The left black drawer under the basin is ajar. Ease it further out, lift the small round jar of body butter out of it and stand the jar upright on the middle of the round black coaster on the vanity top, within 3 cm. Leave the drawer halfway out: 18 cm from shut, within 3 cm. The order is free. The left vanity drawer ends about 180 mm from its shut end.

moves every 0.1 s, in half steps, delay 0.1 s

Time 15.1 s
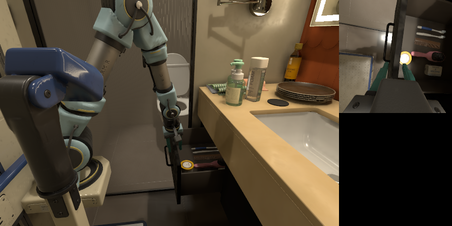C525 R506626423509596527598487516043e475486375

R540444497498466502518
R564468496498462502500
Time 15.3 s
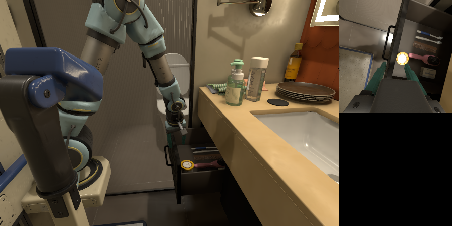C525 R509619423505596527595487527055e471483372

R572500497498462504520
R567530495498464504500e574542507
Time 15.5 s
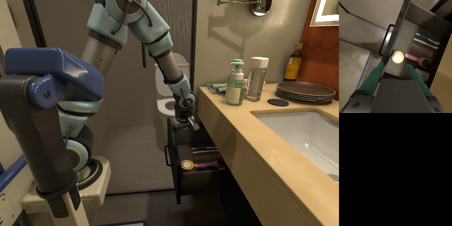C525 R518618422499597526589489544075e477485370

R546556495496464504500
R522576496496466504500
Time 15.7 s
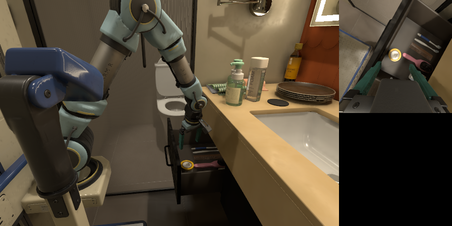C525 R524623422494597524582491556080e485491372

R506576496498472502500
R498560498500482500500
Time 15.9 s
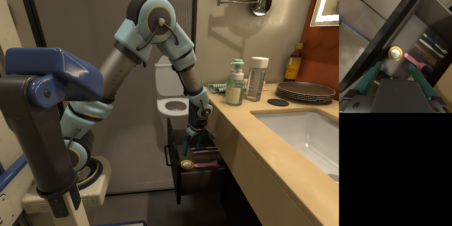C525 R525630421490597522577493563080e489494373

R498536500500490500500
R500514500
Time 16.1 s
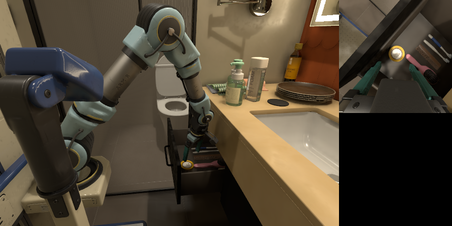C525 R525636421489597521573493568080e495499374

R500502500
R498498500500500498500
